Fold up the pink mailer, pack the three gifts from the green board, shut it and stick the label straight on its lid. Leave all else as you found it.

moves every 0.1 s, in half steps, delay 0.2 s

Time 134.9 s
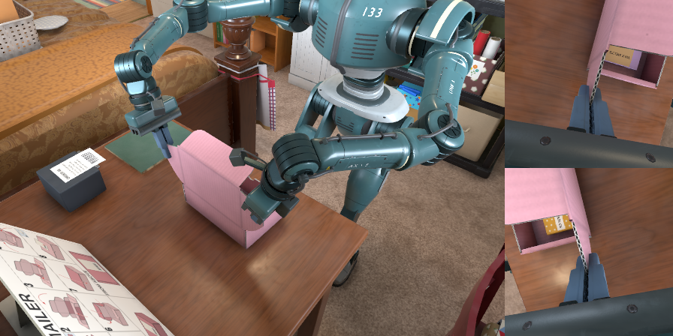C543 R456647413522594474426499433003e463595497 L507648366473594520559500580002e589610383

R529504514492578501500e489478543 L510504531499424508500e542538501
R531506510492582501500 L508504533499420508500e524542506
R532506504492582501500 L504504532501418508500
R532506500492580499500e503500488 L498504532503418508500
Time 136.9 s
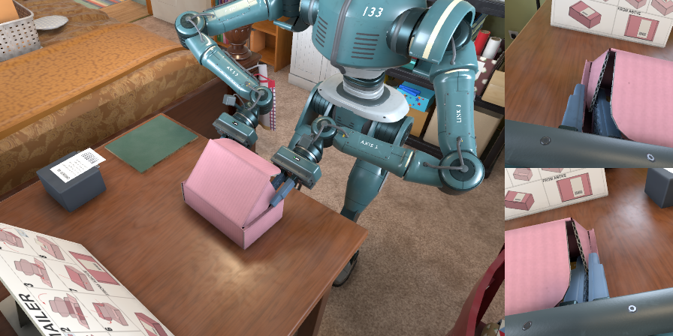C543 R477660421439541432425498566003e461612508 L513661387438541433428502569013e615640390

L517488517
L528480530502500500500e510496497
L532478534506500496500e506492494
L534480525511500491500
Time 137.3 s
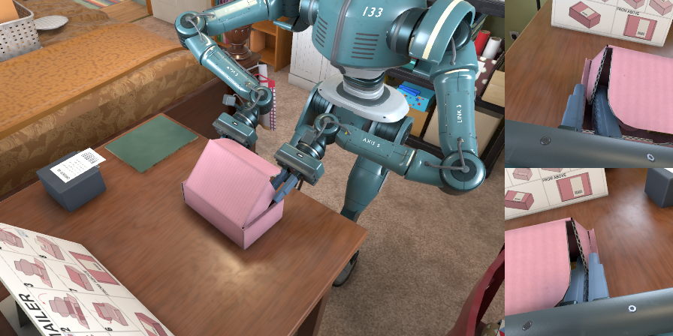C543 R477660421439541432425498566003e461612508 L516659390437541434428502569013e615640390

L536488501515500483500
L540492479522502477500
L539484461532506468500
L533472456535516460540
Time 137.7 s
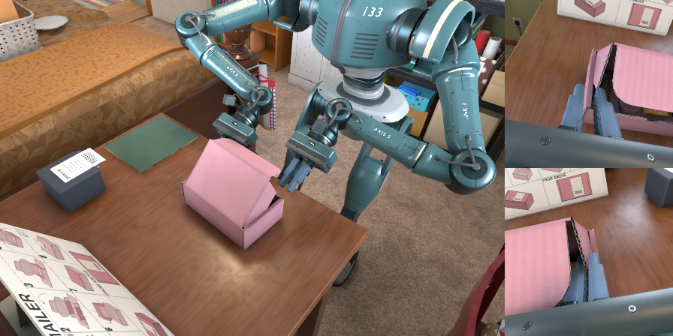C543 R477660421439541432425498566003e461612508 L524656393442553438428502570013e618638388

L518458467531538456540
L503448482525556456540
L492444493523568460540
L482450505521574461540
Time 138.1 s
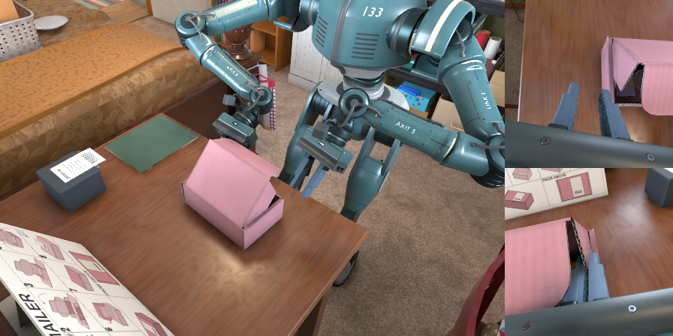C543 R477660421439541432425498566003e461612508 L530648385453581464445505583030e625624382

L467464514521576461540
L455478519521576461540
L446490524519576463540
L442498528519576463539e370460527
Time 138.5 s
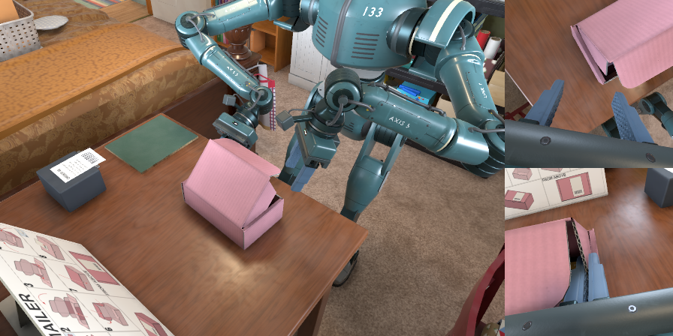C543 R477660421439541432425498566003e461612508 L524638386471596501499499600066e613613378

L442508532517570465500e373440537
L444516532514560471500e380444550
L443528536512550477500e385474566
L447538540509540481500e394496577
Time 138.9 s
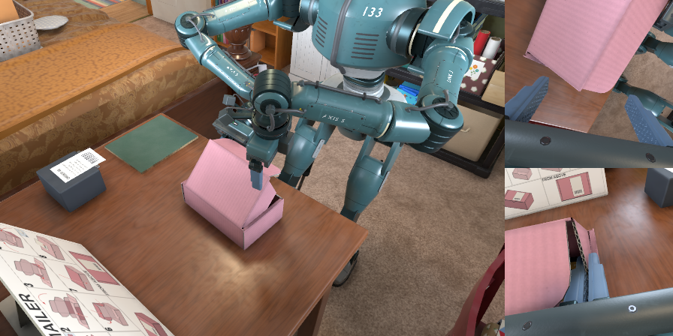C543 R477660421439541432425498566003e461612508 L511638393505597522549479585102e585603384

L468528528505522488500
hold
hold
hold
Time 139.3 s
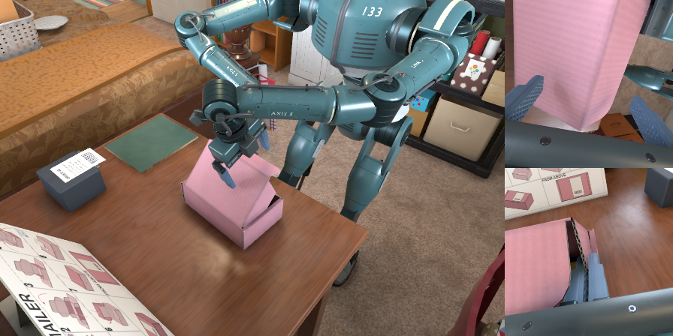C543 R476660421439541432425498566003e461612508 L502644400523594524564466569110e564599398

R500500500500500502490 L496512500500500500494
L496524498
L496528496
L496524496500502500500
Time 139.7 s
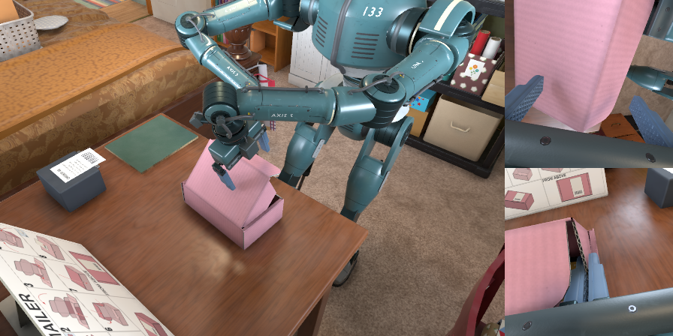C543 R477660421439541432425498566003e461612508 L502645399523594524564467569110e564600398

L496522500
L498518500
hold
hold
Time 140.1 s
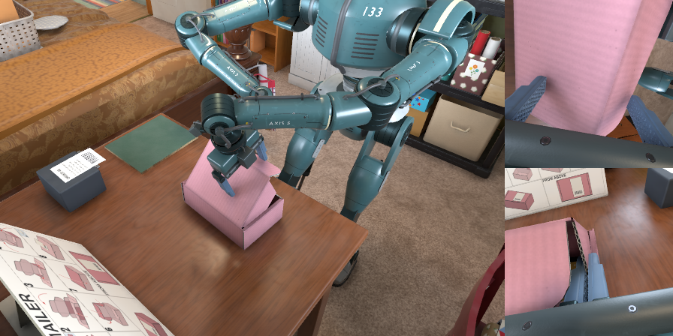C543 R477660421439541432425498566002e461612508 L502651399523594524565466569104e563602400

R500500500500500500511 L500500500500500500496
hold
hold
hold
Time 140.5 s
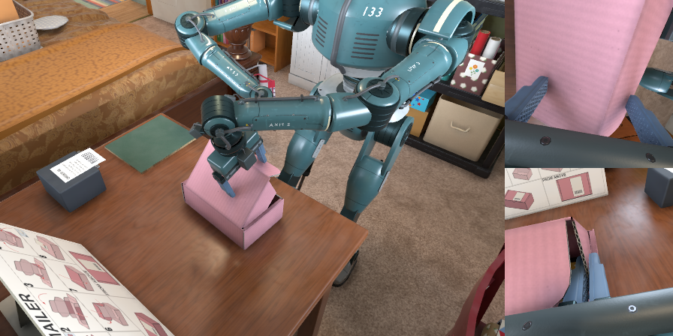C543 R477660421439541432425498566008e461612508 L501652399523594524565467569100e563603400

R502498502
R513490515
R526482530
R531480536502500496500
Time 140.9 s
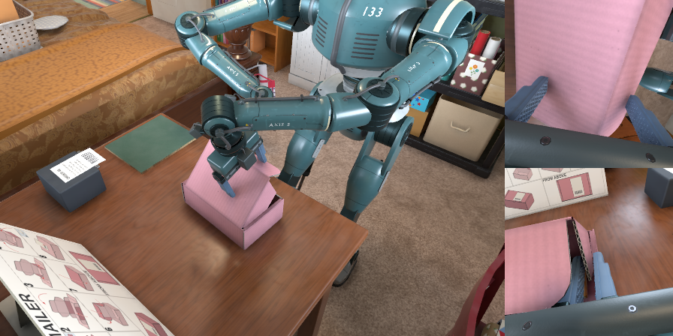C543 R477660421439541432425498566013e461612508 L501652399523594524565467569100e563603400

R528482534509500493487e491486511
R504494530515492489500e486472533
R482510525517486487500e480466557
R473526506515486485500
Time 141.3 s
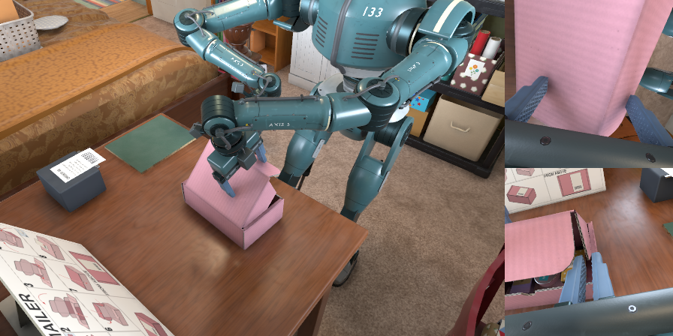C543 R483656429442546433424498565005e460611510 L501652399523594524565467569100e563603400

R477534484513490489500 L500502500500500502500
R483534481 L498508498491500507500
R493528487502498498500 L498514496485500515490
R498516496 L498516498483498517500
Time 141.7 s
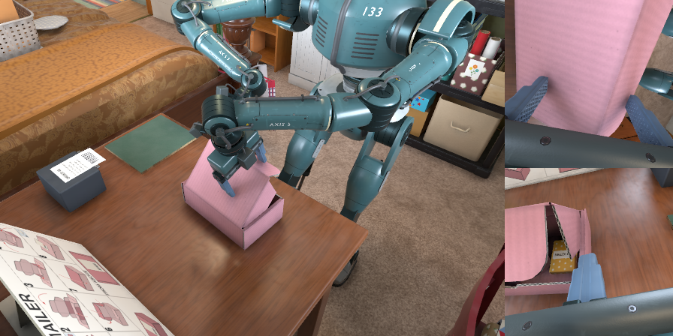C543 R478661429452558434419498558000e457606518 L501652399521595523565468569100e563603399

L498514498483498517485
L496514498485500515500
L496514498487502513491
L494514494487500511500e517496487
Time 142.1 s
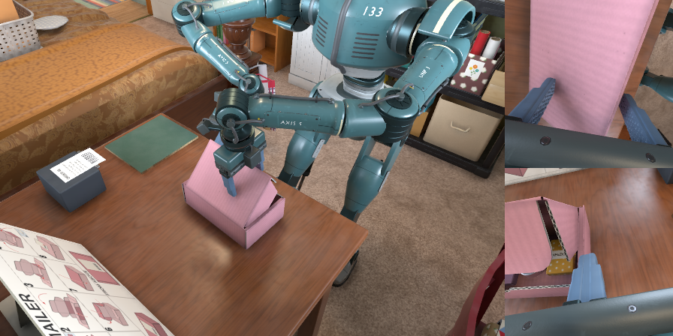C543 R477664428452558434418498557000e457607518 L501655398509599510567486573082e570605393

L496514498487500511490e519498487
L500518498485500515492
L506522504483502517500
L506524504483502513500
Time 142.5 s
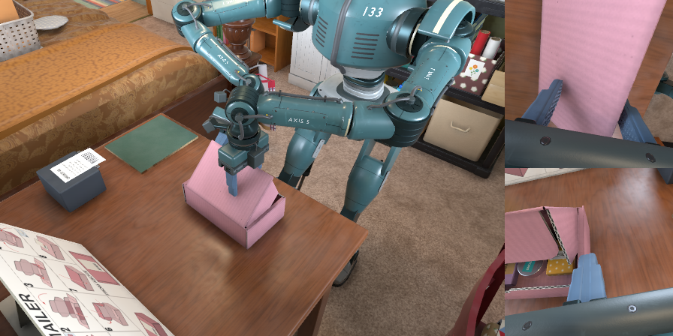C543 R477664428453558434418498557000e457607518 L500657397499600499568502573065e574605390

L506524504489500507500
L506522504498500502500
L506522506506500494500
L508516507513500487500
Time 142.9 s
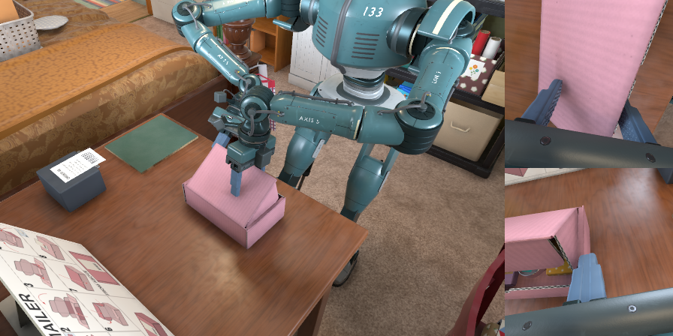C543 R477664428452558434418498557000e457607518 L501660398488599488567517572066e580607387

L509510511519500481525
L513512513519502481500
L517518517517502483500
L509512511511500489500
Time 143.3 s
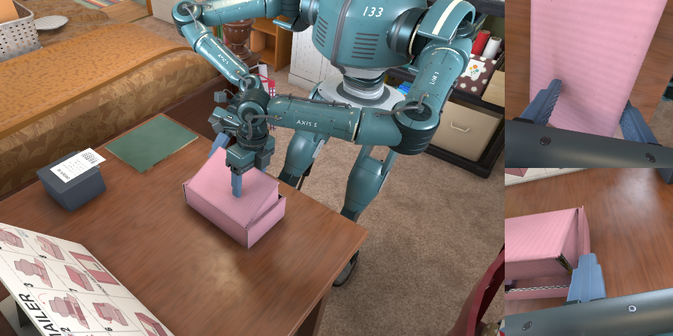C543 R477664428452558434418498557000e457607518 L502661399494600494568508573068e579608388

hold
L500506500
hold
hold
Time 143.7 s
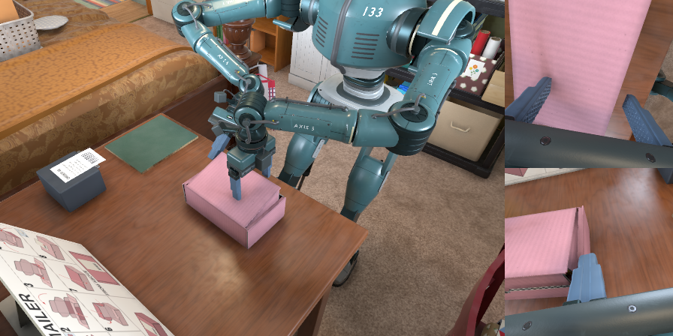C543 R477664428452558434418498557000e457608518 L504662402501600501568499573091e578609389

hold
L504512502507496492500
L508520503511494489500
L510522503511496489500
R498502502 L508520503509498491500
R495492508
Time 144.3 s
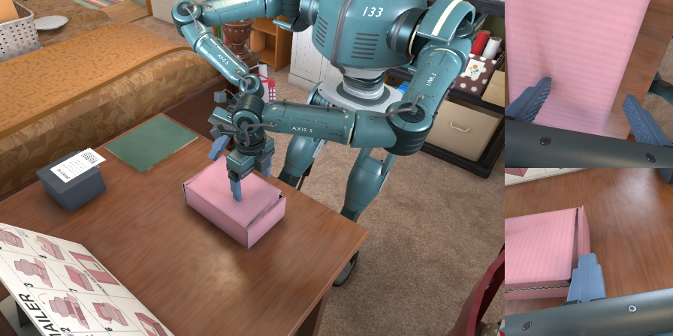C543 R477664428453558434418499557000e457608518 L504664402504600505567494574092e577610389

R491478515
R476460528502500504500e491466537 L506502500
R457454541505496510530 L506490500
R437454538514488529500 L504478500502498498500
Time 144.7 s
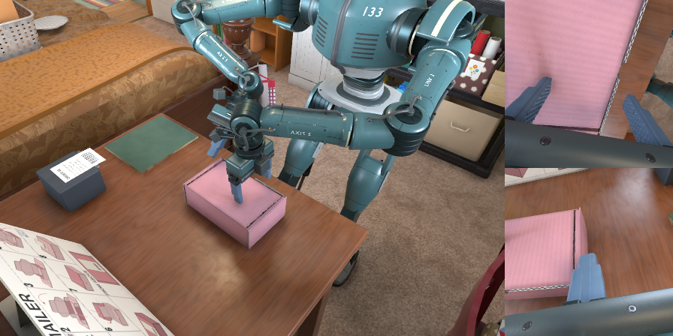C543 R477661430453558434418498557000e457606520 L505665402506600507566491574092e576610390

R422458528522480550500 L494466500498498504460
R412462520528474562500 L473462492496500504460
R407468515531472566500e501464538 L449464486494500504460
R401484513529472566500e504480534 L431462483494500506460
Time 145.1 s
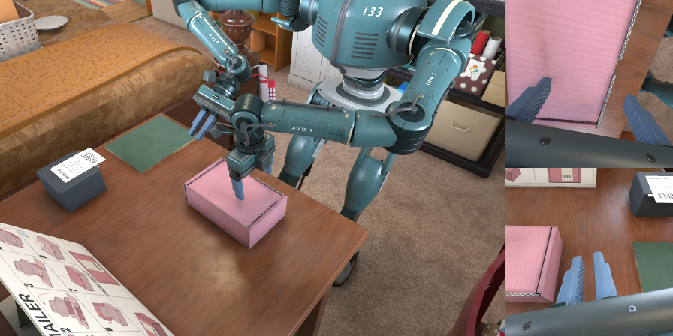C543 R464651437446553435416475549018e455597533 L505661402505600507565491575088e577609389

R395502514527474564500 L423458480494500506460
R391518516528476562500 L427460483494500506460
R389524516528476560500 L439466486494500506464
R389530510526476558500 L465480489
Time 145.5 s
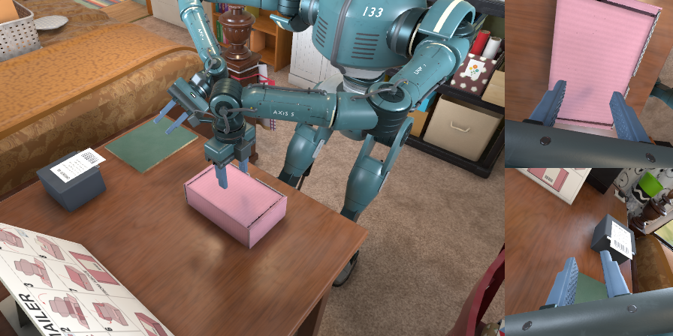C543 R441648441436538433435427521030e456593541 L491652399502600503566496575052e565602397

R392530502524476554500
R405528487521480546500e499540484
R421524476516486535500e498540470 Le502496496
R459514481507492519500
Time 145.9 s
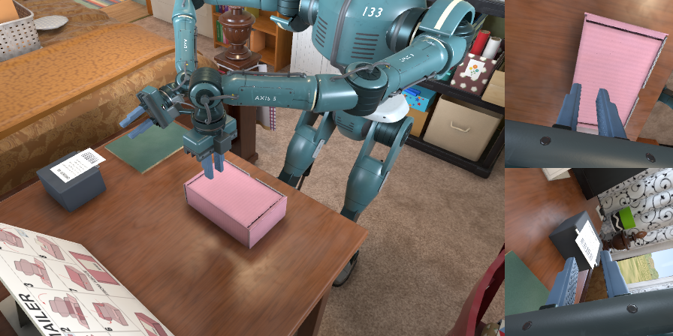C543 R417653443435523427472404495030e456597543 L483647397500600500566500575016e557598405

R489502491
hold
hold
hold
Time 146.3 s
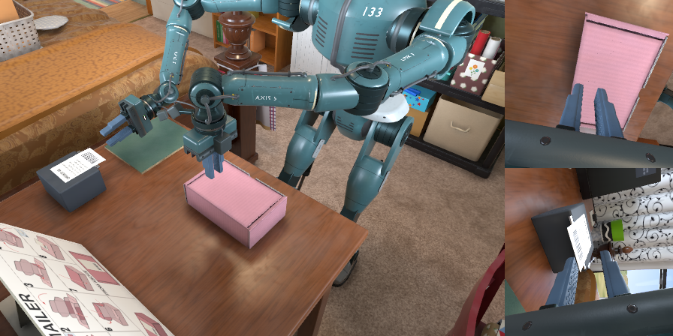C543 R406657440437517424490401486030e456602539 L483647397500600500566500575016e558597405

hold
R489514485
R478528472
R474534468
R476530472
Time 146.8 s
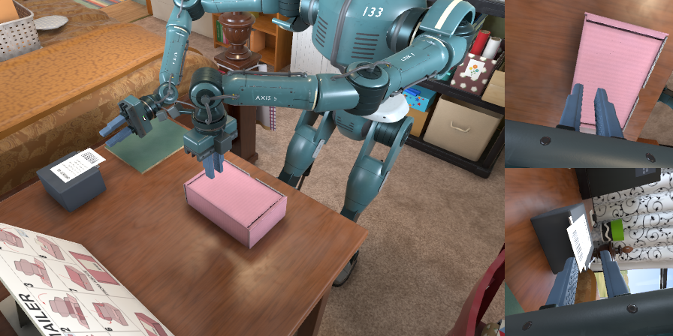C543 R405658439437517424489401487030e456603537 L483647397500600500566500575016e558597405

R483518479
R489508487
R494502494
hold
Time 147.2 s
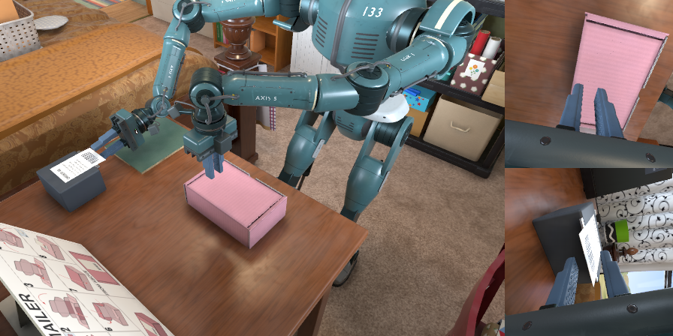C543 R399664432437517424489401487030e457609529 L483647397500600500566500575016e558597405

hold
R500500500500500500495
hold
R500500500500500500495
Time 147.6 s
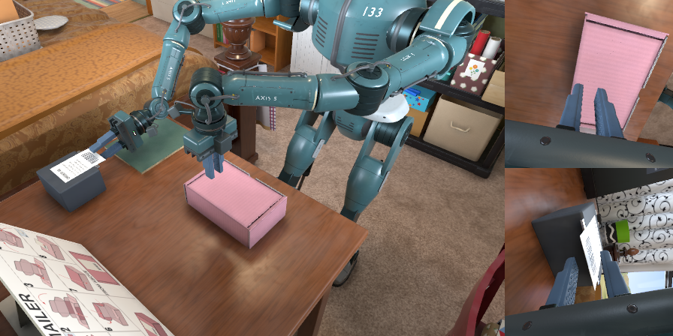C543 R399664432437517425489401487030e457609528 L483647397500600500566500575016e558597405

hold
R500500500500500500495
hold
R500500500500500500495
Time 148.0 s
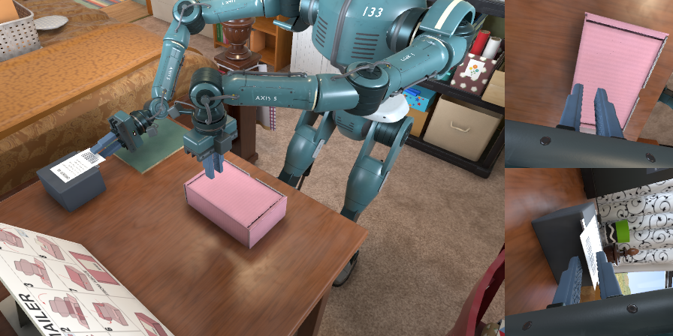C543 R399664432437517425489401487020e457609528 L483647397500600500566500575016e558597405

hold
R500500500500500500497
hold
R500500500500500500497
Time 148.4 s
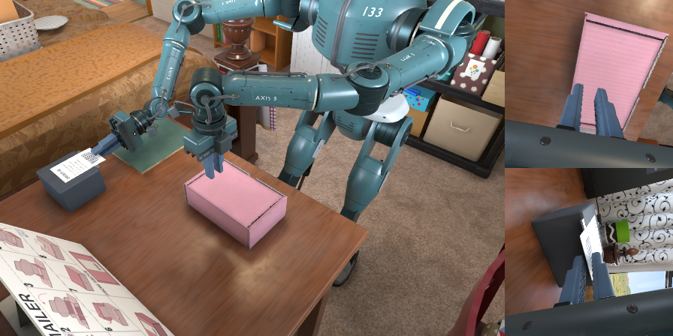C543 R399664432437517425489401487010e457609528 L483647397500600500566500575016e558597405

hold
R500506502
hold
hold
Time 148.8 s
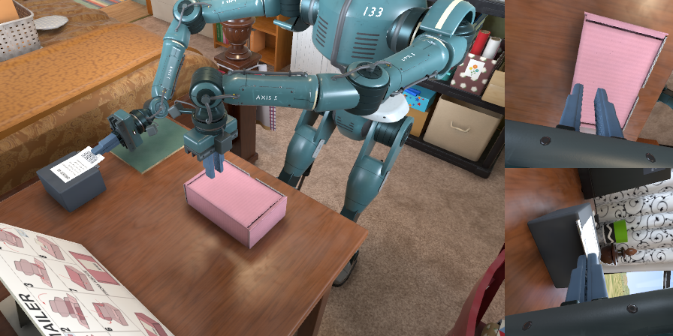C543 R399663432436516424490401488000e457609528 L483647397500600500566500575016e558597405

R504488502e497482508
R512464503e495466518
R532438500e494454526
R556434496502502498500e496454528
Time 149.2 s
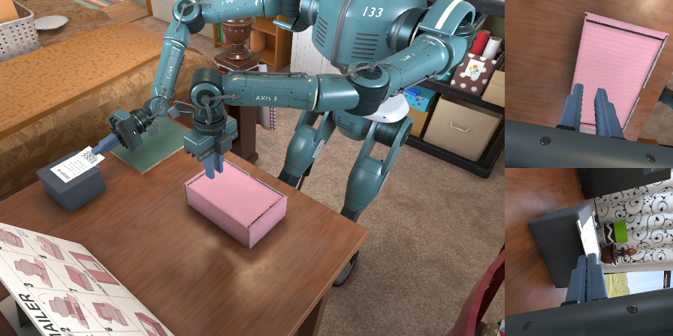C543 R399662432437517424489401487000e456608529 L483647397500600500566500575016e558597405

R585452490e498474524
R607474486500500500500e499492510
R619488487
R627494487
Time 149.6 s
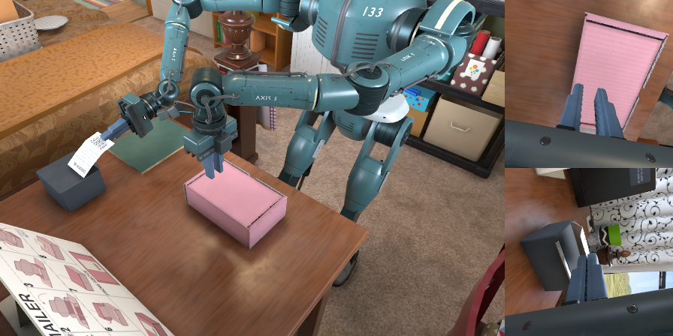C543 R412650431436518425488402486000e456599534 L483647397500600500566500575016e558598405

R629498487
R627502487500502500500e501514452
R627502487e505516436
R627500487e509520426
